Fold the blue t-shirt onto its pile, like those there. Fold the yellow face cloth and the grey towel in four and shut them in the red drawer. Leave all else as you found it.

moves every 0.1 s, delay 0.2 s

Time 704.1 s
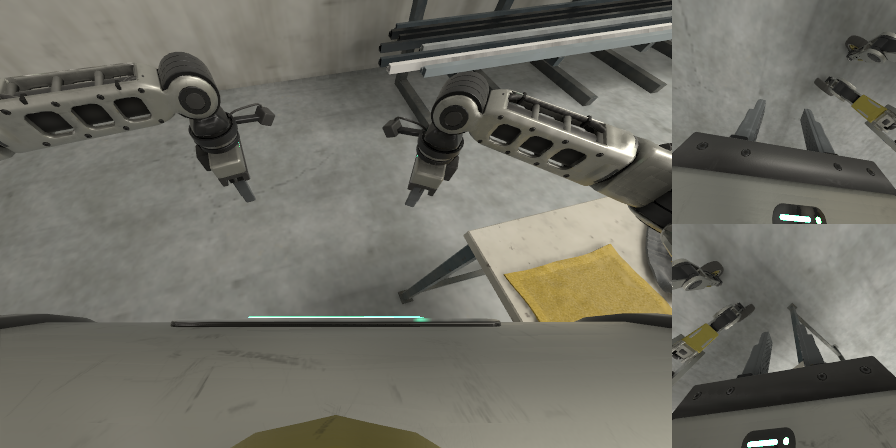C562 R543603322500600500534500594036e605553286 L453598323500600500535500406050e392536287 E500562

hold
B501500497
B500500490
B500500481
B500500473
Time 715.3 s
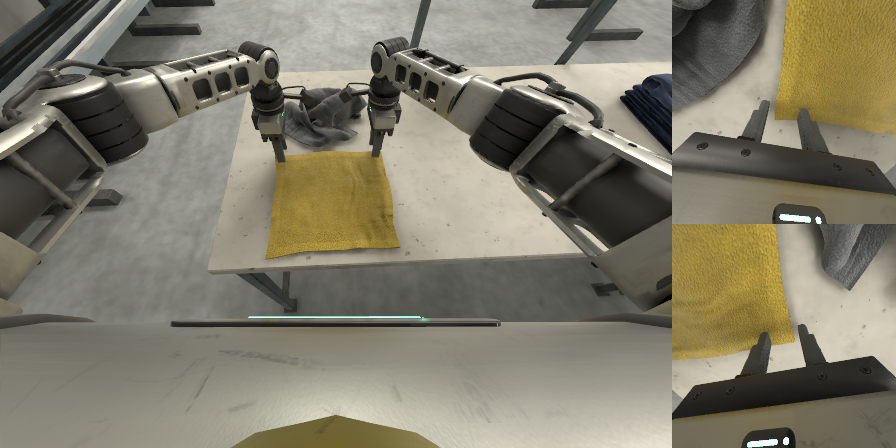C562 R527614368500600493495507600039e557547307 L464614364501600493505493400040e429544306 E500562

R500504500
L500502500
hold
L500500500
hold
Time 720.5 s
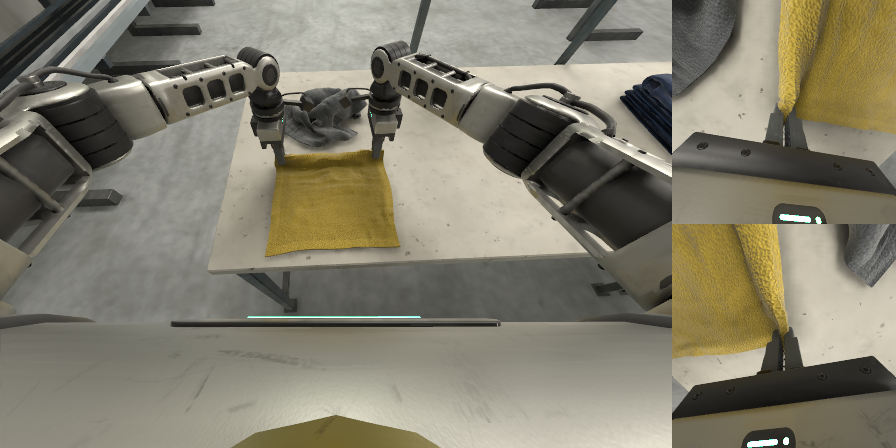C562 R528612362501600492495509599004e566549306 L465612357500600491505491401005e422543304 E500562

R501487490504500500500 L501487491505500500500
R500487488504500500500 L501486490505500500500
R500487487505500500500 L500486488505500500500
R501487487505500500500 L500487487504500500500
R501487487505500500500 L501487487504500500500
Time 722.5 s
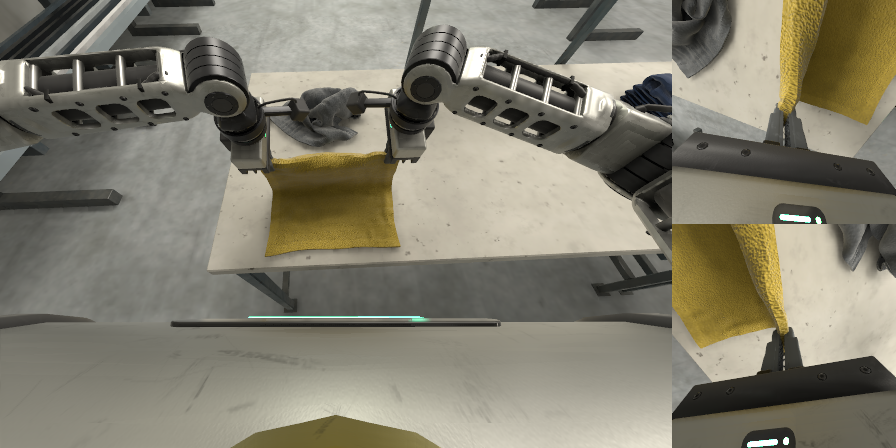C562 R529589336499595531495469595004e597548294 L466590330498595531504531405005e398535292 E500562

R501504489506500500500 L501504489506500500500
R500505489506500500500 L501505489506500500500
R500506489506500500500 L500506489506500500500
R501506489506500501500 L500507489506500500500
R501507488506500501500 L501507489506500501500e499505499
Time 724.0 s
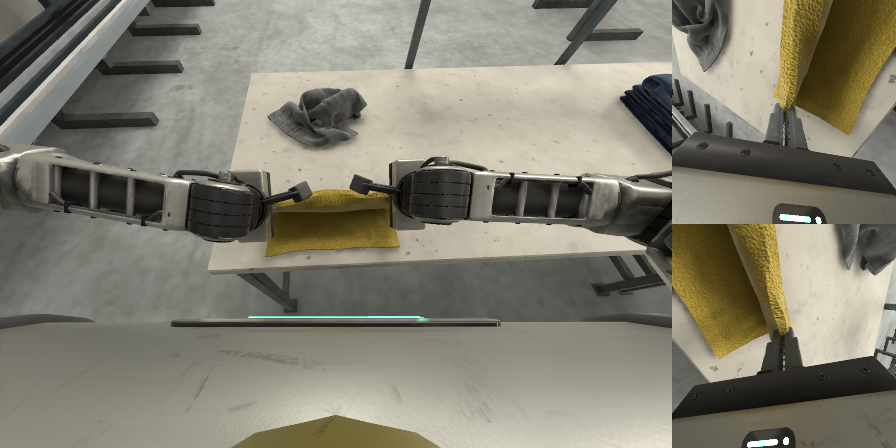C562 R530600319498581559496441581004e603558283 L467600313497581559504559419005e397547288 E500562

R500509491506500500500 L501509491506500501500
R500510491506500500500 L500510490505500500500
R500510492505500500500 L500511490505500500500
R501510492505500500500 L500511491505500500500
R501511492505500500500 L501511492505500501500
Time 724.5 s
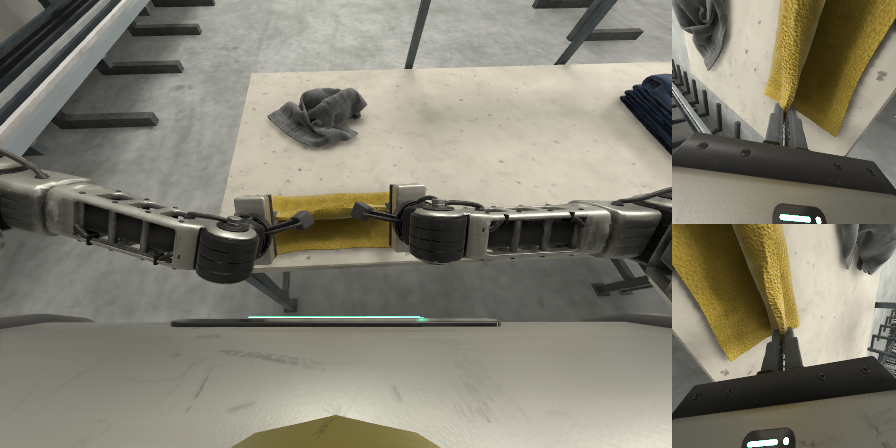C562 R530605314497575566496434575004e604563279 L467605308497575566503566425005e400553287 E500562

R500511493505500500500 L500510492505500501500
R500507496 L500506495
R500502498502500500500
hold
R500500500
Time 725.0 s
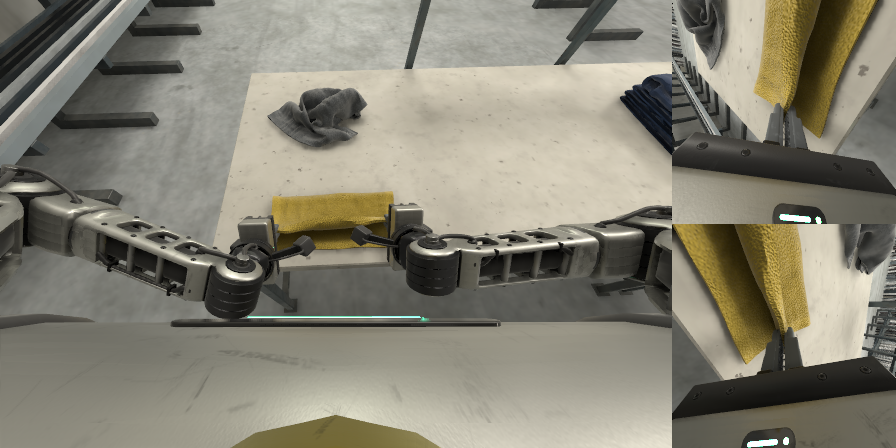C562 R530609311497570571496429570004e604566276 L467610304496570572503572430005e402558286 E500562

R500501500 L500501500
R500503497499500500500 L500503497
R500506493 L500506494e502502501
R500507492499500500500 L501507494499499499500
R501507493499500501500 L501506495
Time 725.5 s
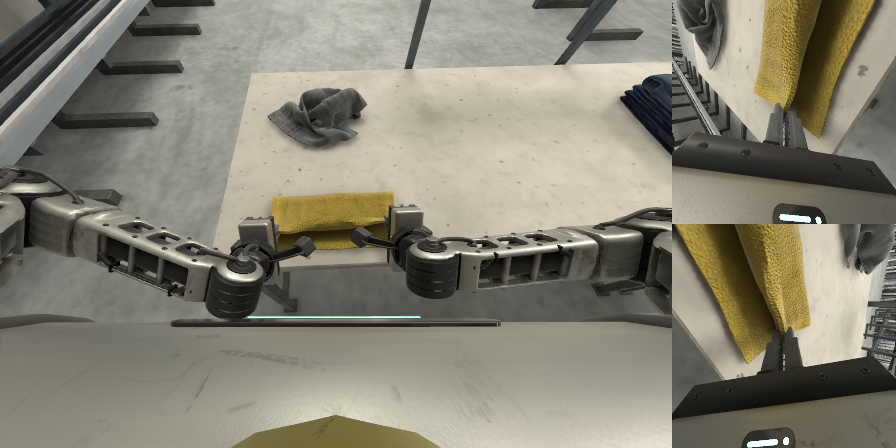C562 R530610309497570571496429570004e604567275 L467611303496570571503571430005e402559286 E500562

R501505494498500501500 L500505495498500500500
R500504495 L500504496498500500500
R500503497499500500500 L500503497
R500502498499500500500 L500502499499500499500
R500501499499500500500
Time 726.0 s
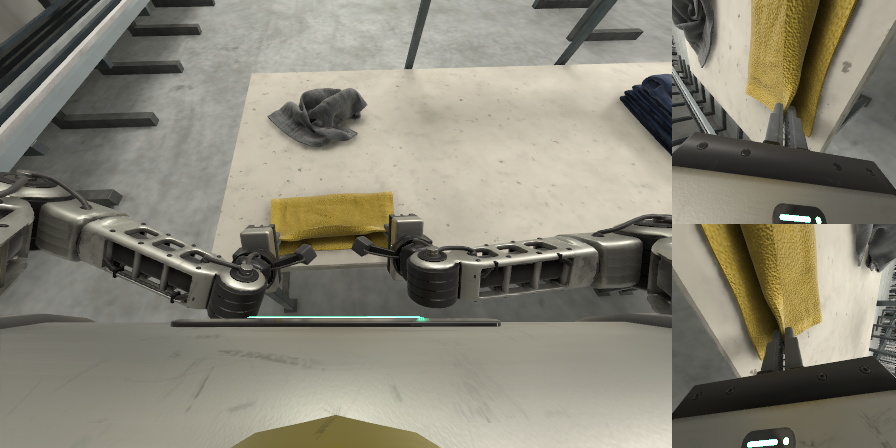C562 R530613306496572569497431572004e604568274 L467614301496572569504569428005e402560285 E500562

R500500500499500500510 L500500500499500500510
R500500500497500500505 L500499500498500500504
R500499500496500499505 L500499500496500500500
R500498500495500499500 L500499500495500500507
R500498500495500500507 L500498500494500500514
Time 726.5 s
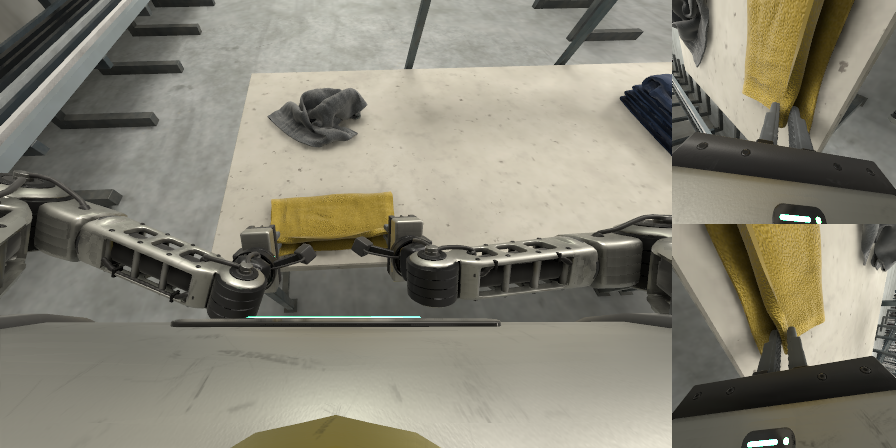C562 R530614306496575566497434575009e604567275 L467614301497574567504567426008e402559285 E500562

R500498500494500500500 L500497500494500500500
R500498499494500500500 L501498499494500499500
R500498498493500500500 L500499498493500499500
R501499496491500499500e500493508 L500500496491500500500
R501500494489500499500 L500500493490500500500
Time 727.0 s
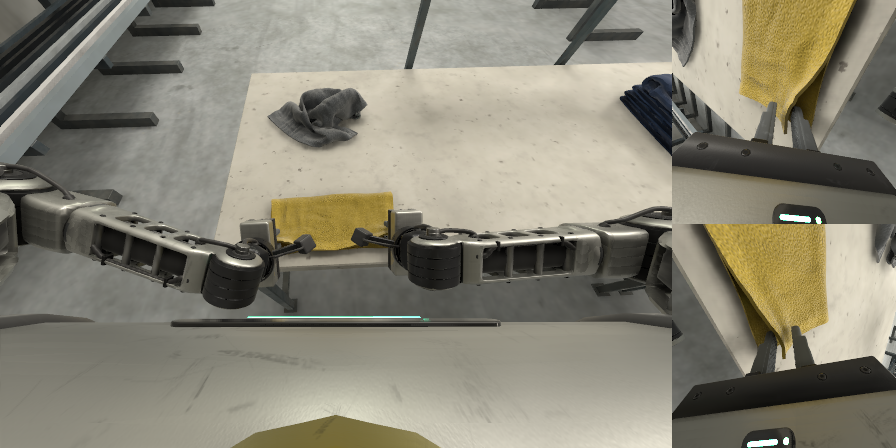C562 R530613305497581558496442581022e604565276 L468613300497581558505558419022e400556286 E500562

R500500492489500500500 L501500491490500499500
R500500490490500500500 L501499490489500499500
R501499490490500499500 L501499490489500500500
R501499490490500499500 L500499490490500500500
R500499491490500500500 L500499491490500499500
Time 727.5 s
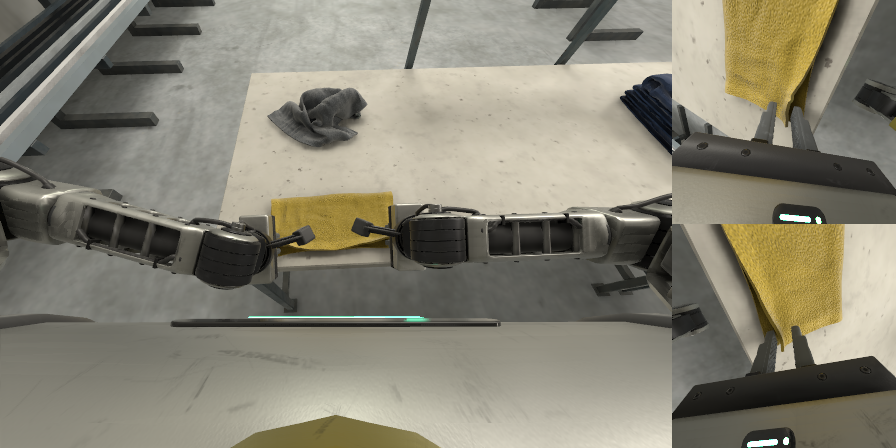C562 R531612301497591542496458591022e604563279 L468612296498591542505542409022e399553286 E500562

R500499492489500500500 L500499493490500499500
R500498494489500499500 L500498495490500500500
R500497496490500499500 L500497496490500500500e498490504
R500495498491500500500 L500496497490500499500
R501494499491500500500 L500494499490500499500
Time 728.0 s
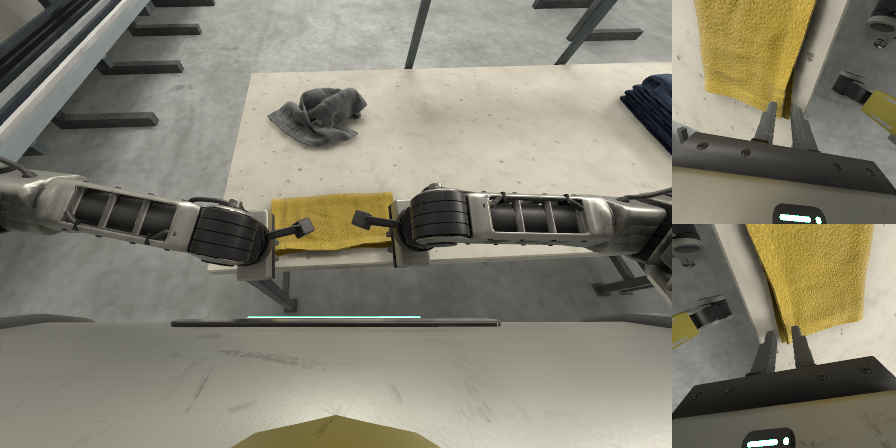C562 R531611297499597523495476597022e603561281 L468611292499597525505525403022e397550287 E500562

R500492500491500499500 L500491500491500500500
R500490501491500499500 L500489501491500500500
R500488501490500500500 L500489501490500499500
R500487502490500500500 L500487502490500499500
R500488502491500499500 L500487502492500499500
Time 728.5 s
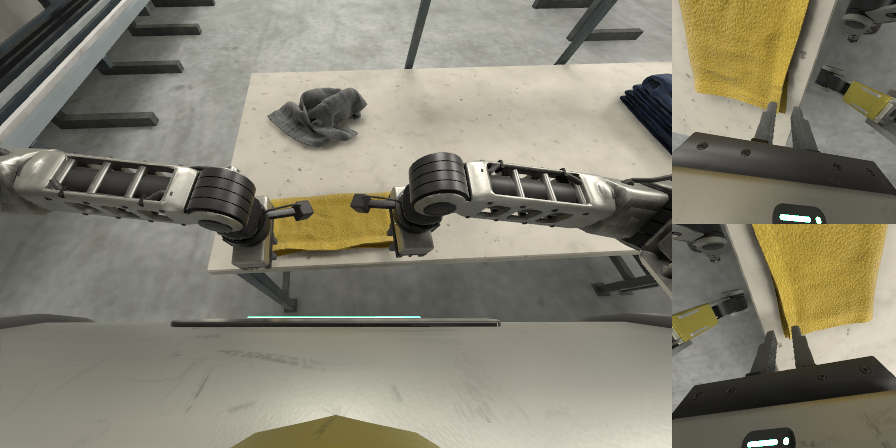C562 R531607297499600507495493600022e603558284 L468607292500600507505507400022e396545288 E500562

R500492502 L500492502495500500500
R500497501498500500500
R500500500
hold
hold
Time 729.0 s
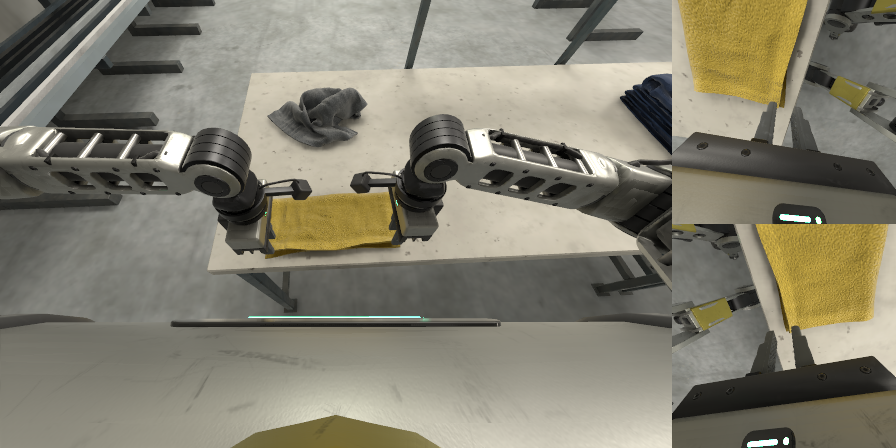C562 R531603298500600496495504600022e601557286 L468603293500600497506497400022e396543288 E500562

hold
hold
R500501499
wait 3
R514496506 L508498504500494500503
R527492511 L516497508500488500506
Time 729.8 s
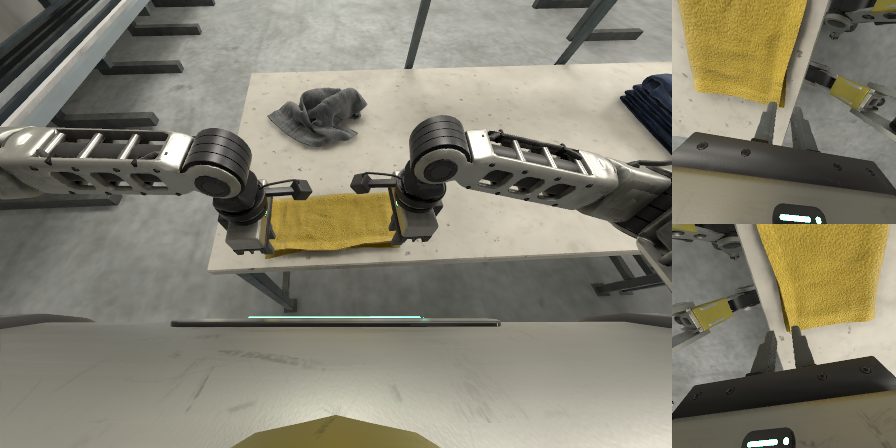C562 R531603298500600496495504600022e601557286 L468603293500600497506497400022e396543288 E500562

R533490514 L520497511500485500500
R531491514 L519498510501485500508
R529491514 L519498510501485500500
R529492514 L519498510501485501500
R528492515 L520498509500485501503
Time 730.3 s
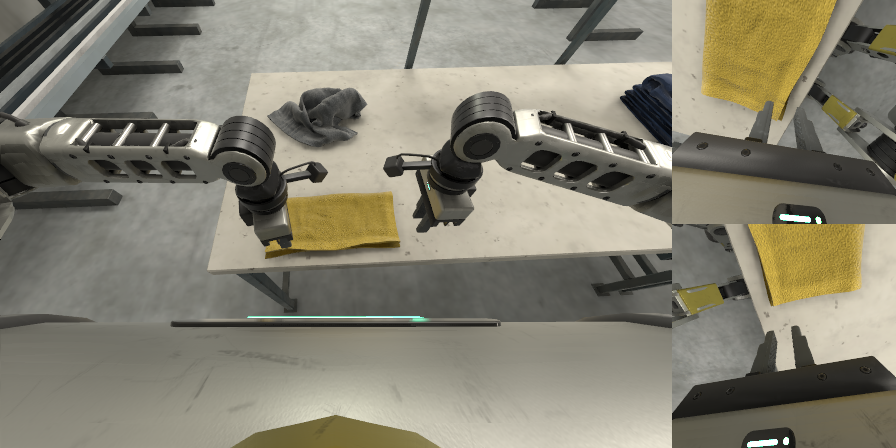C562 R546599304500600496495504600022e613549278 L477602298501600498530498405030e405545295 E500562

R526493515 L520499509500485500505
R524493516 L520499509501485500500
R522494516 L520499508501485500503
R521494517 L520499508501485500500
R519495517500500500503 L520500508500485500503
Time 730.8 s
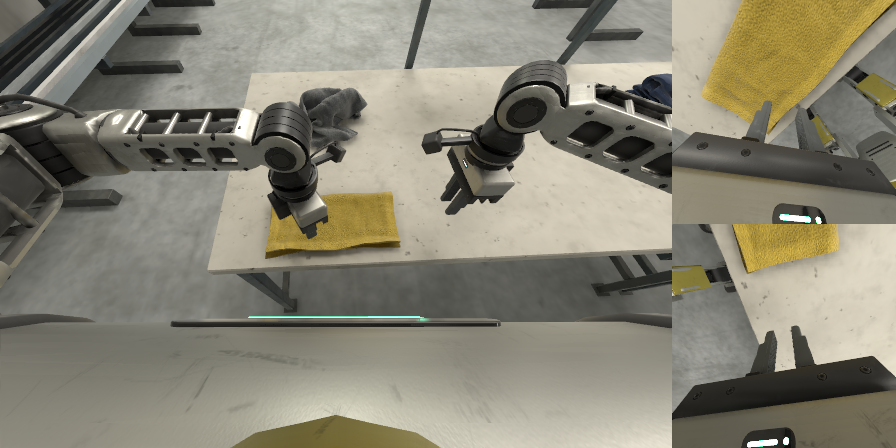C562 R560595313500600496495504600022e619544273 L488601302500600499555499417038e416548300 E500562

R517495517 L521500508500485500500
R516496517501502500500 L521500507501485500500e521500507
R515496518 L521500507501485501500
R515496519501502499504 L521501507501485502500
R514496519501502499500 L521502506501485502500
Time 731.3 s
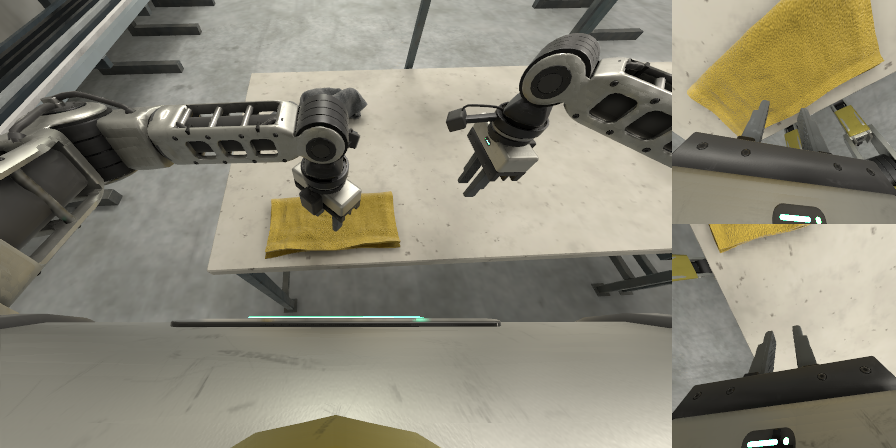C562 R569592322499600497497503600025e620542272 L499601306499600500576500436041e427549304 E500562

R513496520501503500500 L520504506501485502503
R513496520501503500500 L521505506501485502500
R513497520501502500504 L522505506501486502500
R512497521501502500500 L522506505501486502500
R511497522501502500500 L521507505501485502500
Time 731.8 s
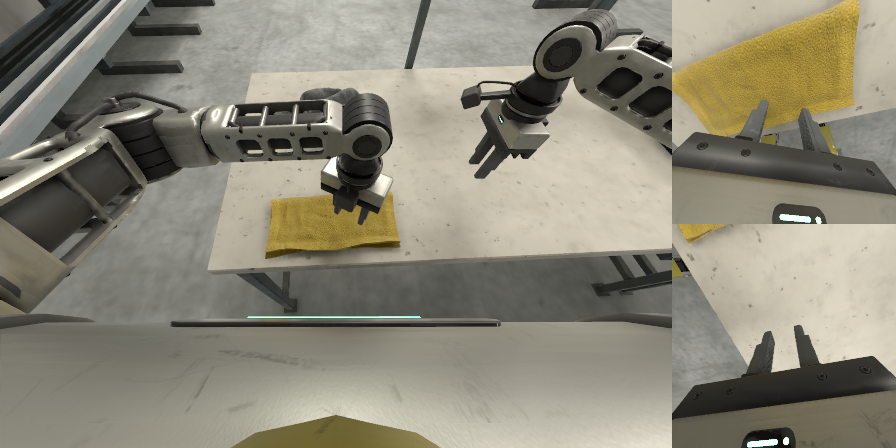C562 R576590332500600498501502600033e618541275 L510603310495600501591505459044e441551305 E500562

R510497522501503499500e493496512 L521508505501485502500
R508497523501503499505 L522509505501485502503
R507497523501502500500 L523509505501485502500
R506499523501502500500 L523509504501485502500
R505499524501502500500 L523510503501485502500
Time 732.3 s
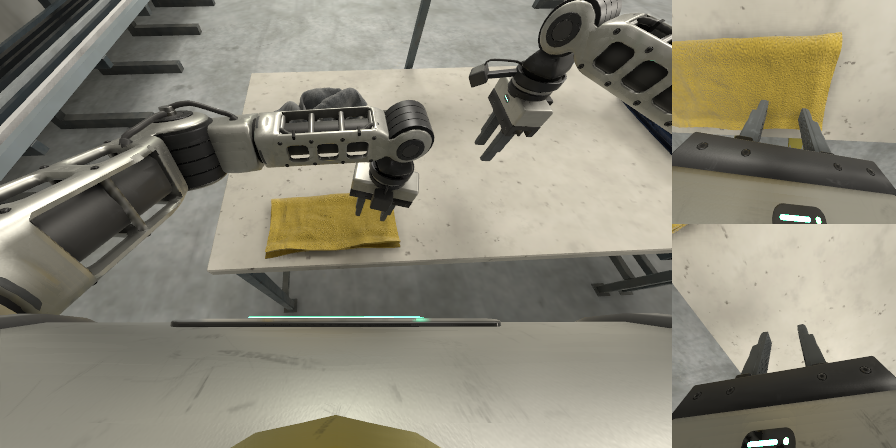C562 R581589344500600499506501600038e614540281 L522607312491600500599509486047e456553304 E500562

R503499523501502500500 L521510503501486502500
R502499514 L513506502501492501500
R501500504500501500503 L505502501
R500500500
L500500500500500500500
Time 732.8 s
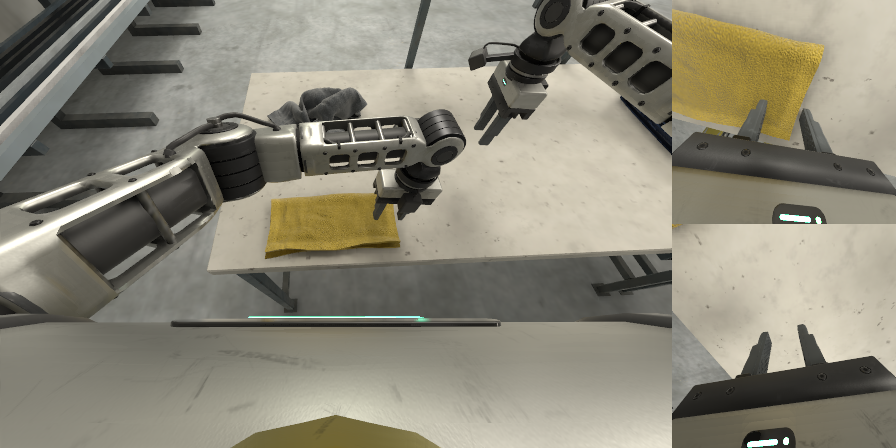C562 R583588353500600500509500600041e609540286 L530611314488599499599512505047e466554301 E500562

hold
hold
L500503500
L500506500
L500507500
L500507500
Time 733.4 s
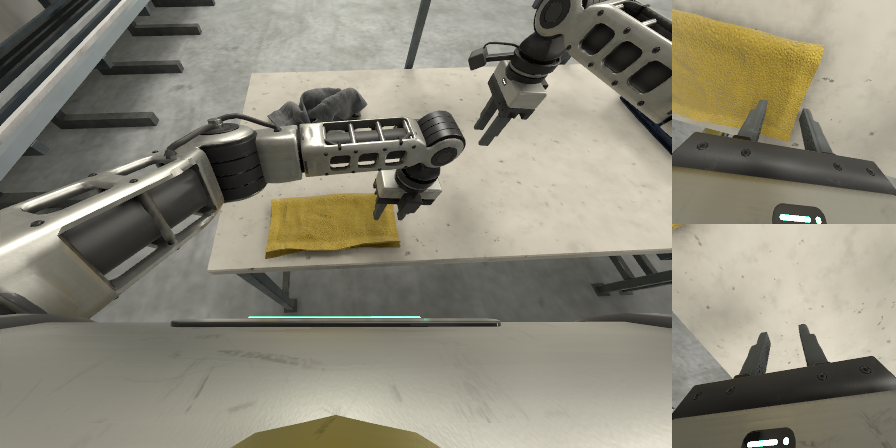C562 R583588353500600500509500600041e609540286 L530612314488599499599512505047e466555301 E500562

L500507501
L500507501
hold
hold
hold
